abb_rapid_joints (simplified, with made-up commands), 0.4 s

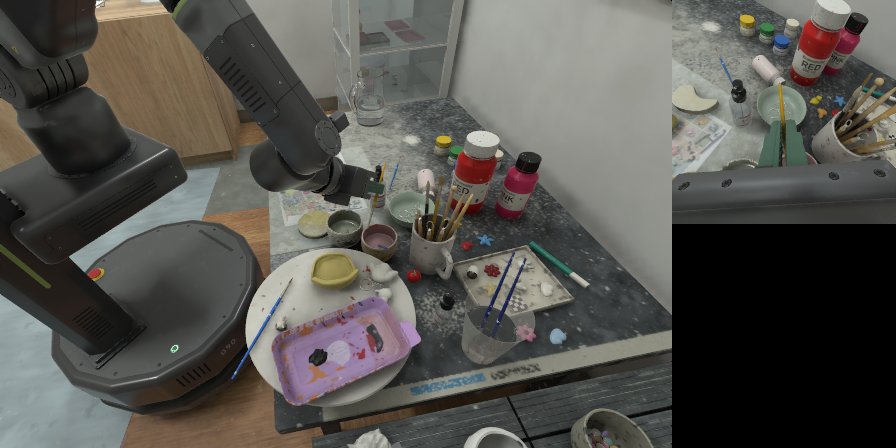R joints 77 61 85 92 41 26, 332 -509 146, 74 -28 -61, -15 -96 25, 4. Torso joints 254. Camera -100 -757 548, 55 45 -71, 58 -81 -7
MoveAbsJ [76.8,61.1,85.0,92.1,41.0,26.0], v10, fine, tool0;
g_MoveTo 4.0;
Set_torso [254.3];

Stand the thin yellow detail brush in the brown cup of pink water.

MoveAbsJ [78.4,62.0,84.6,97.7,41.4,26.6], v60, fine, tool0;
g_MoveTo 0.6;
